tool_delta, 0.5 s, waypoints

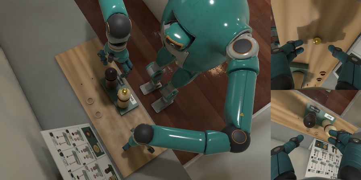R -14 741 358, -5 99 -9, 87 0 -49, 66, tips 0 -42 141, 12 41 142, -12 41 143. L 83 959 114, -5 100 5, -74 0 -67, 66, tips 0 42 141, 12 -41 143, -12 -41 142. Base. Camera 1010, 8 94 34, 100 -9 0

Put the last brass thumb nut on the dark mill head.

R545489570505434512501t500500500i500500500m500500500 L506504505500507499501t500500500i500500500m500500500
